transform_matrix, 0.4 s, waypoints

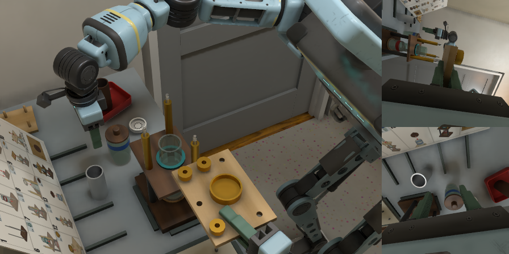R 674 -263 152, 0 0 -100, 1 -100 0, 62. L 546 160 308, 24 -97 0, 0 0 100, 10. Camera 793 544 1066, -28 -59 -75, -90 43 -1
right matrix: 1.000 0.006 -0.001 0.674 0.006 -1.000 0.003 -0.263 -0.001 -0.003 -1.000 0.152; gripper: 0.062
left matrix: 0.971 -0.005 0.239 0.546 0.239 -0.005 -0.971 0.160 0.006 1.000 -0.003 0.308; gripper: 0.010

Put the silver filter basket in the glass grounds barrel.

right matrix: 1.000 0.007 0.003 0.702 0.007 -1.000 0.004 -0.192 0.003 -0.004 -1.000 0.151
left matrix: 0.971 -0.005 0.239 0.545 0.239 0.004 -0.971 0.160 0.004 1.000 0.005 0.309; gripper: 0.000
